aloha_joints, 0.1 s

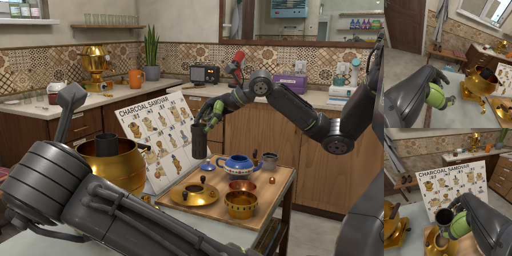R joints 17 30 -4 117 19 -78 74, 543 -275 987, 44 46 -77, 72 -69 1, 32, tips 15 15 124, 15 78 125, 6 45 63, -10 42 56, -22 42 51. L joints 35 34 3 79 76 -74 20, 590 295 1038, 7 -81 -58, -100 -9 0, 20, tips 15 -22 124, 15 -71 125, 6 -43 74, -10 -40 66, -21 -39 59. Torso joints 461. Base. Camera 250 688 1279, 30 -91 -28, -95 -32 0
[0.610, 0.602, 0.047, 1.386, 1.323, -1.286, 0.357, 0.21, 0.015, -0.022, 0.124, 0.015, -0.071, 0.125, 0.006, -0.043, 0.074, -0.010, -0.040, 0.066, -0.021, -0.039, 0.059, 0.292, 0.528, -0.079, 2.045, 0.333, -1.357, 1.290, 0.33, 0.015, 0.015, 0.124, 0.015, 0.078, 0.125, 0.006, 0.045, 0.063, -0.010, 0.042, 0.056, -0.022, 0.042, 0.051, 0.461, 0.000, 0.000, 0.000]

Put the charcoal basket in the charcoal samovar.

[0.609, 0.602, 0.049, 1.388, 1.324, -1.287, 0.358, 0.21, 0.015, -0.022, 0.124, 0.015, -0.071, 0.125, 0.006, -0.043, 0.073, -0.010, -0.040, 0.066, -0.021, -0.039, 0.059, 0.468, 0.468, -0.165, 2.016, 0.318, -1.483, 1.303, 0.17, 0.017, 0.036, 0.120, 0.017, 0.056, 0.121, 0.006, 0.046, 0.063, -0.011, 0.043, 0.056, -0.022, 0.042, 0.051, 0.461, 0.000, 0.000, 0.000]
